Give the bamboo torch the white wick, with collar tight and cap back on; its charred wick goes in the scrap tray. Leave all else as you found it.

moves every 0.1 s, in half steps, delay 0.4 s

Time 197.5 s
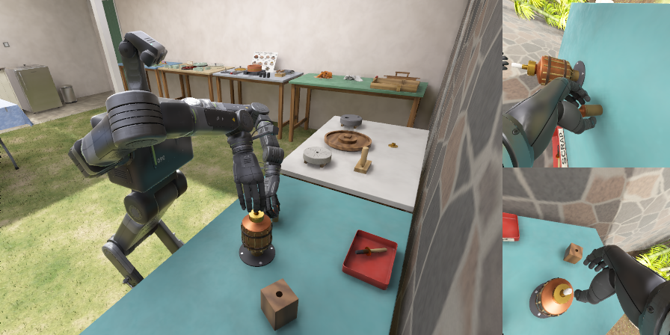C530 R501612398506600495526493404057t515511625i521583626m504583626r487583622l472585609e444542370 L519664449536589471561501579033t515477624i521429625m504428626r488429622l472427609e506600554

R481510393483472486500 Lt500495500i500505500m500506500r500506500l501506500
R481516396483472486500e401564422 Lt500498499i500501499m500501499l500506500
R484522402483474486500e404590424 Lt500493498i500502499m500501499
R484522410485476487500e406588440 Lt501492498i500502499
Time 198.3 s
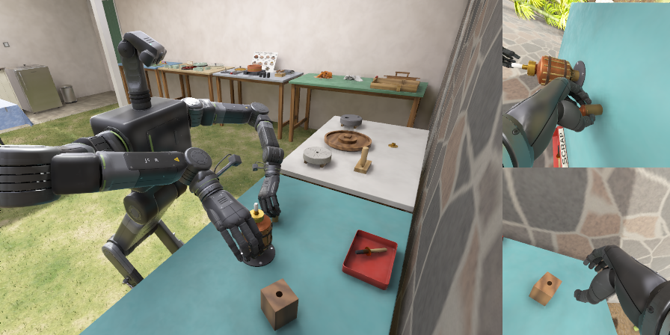C530 R496613355530593479556465425057t515511625i521583626m504583626r487583622l472585609e407553340 L519664449536589471561500579021t515471624i521436625m504435626r488441622l472439609e506600554

R500498500
R499500502500500500500
hold
hold
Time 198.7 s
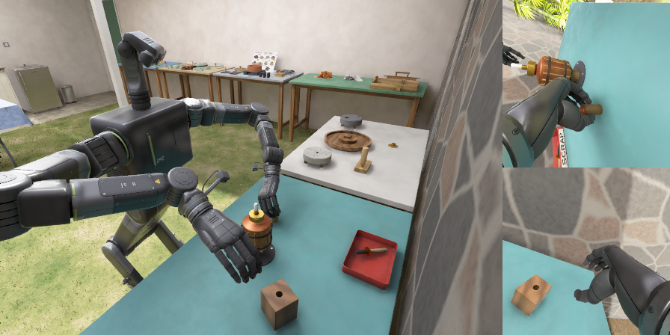C530 R494615346536590477560459431057t515511625i521583626m504583626r487583622l472585609e395564335 L519664449536589471561500579020t516471624i521436625m504435626r488441622l472439609e506600554

hold
R500496503 L499498502
hold
hold
R499498502 L499498502
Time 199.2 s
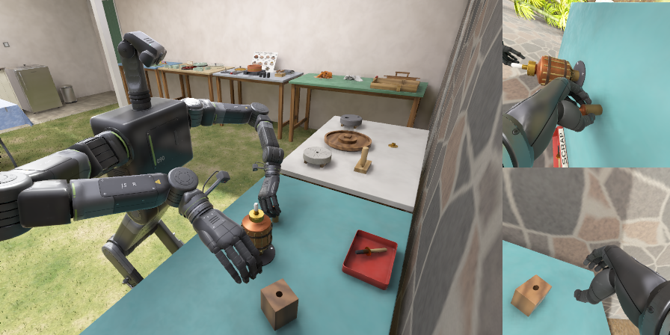C530 R494615346536590477560459431057t515511625i521583626m504583626r487583622l472585609e395564335 L519664449536589471561500579020t516471624i522436625m504435626r488441622l472439609e506600554

hold
L499498502
L499490502
L499474502
L498452496
L494436491
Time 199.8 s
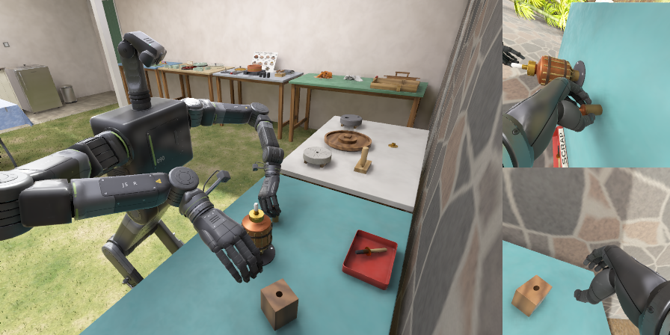C530 R495615346536590477560459431057t515511625i521583626m504583626r487583622l472585609e396564335 L519664449536589471561500579020t516471624i522436625m504435626r488441622l472439609e506600554

L486424475e514468483
L477420456t499494498i499504499
L470418439
L469420433
